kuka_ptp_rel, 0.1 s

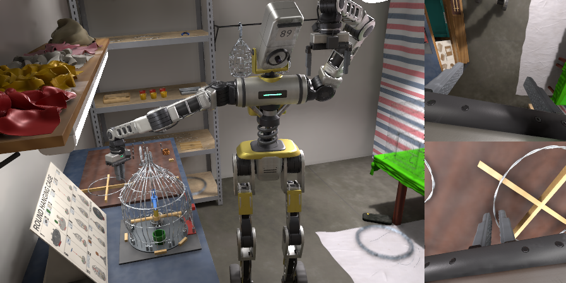R joints 80 49 118 77 -83 -69 -6, 95 -692 34, 7 -4 -100, 83 -55 8, 14. L joints 158 20 -126 75 -30 105 -138, 378 135 532, 0 0 -100, 0 100 0, 110. Torso joints 484. Base. Camera 1556 -231 791, -92 -2 -38, 0 100 -6

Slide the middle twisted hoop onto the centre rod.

R: GRIP(0.4)
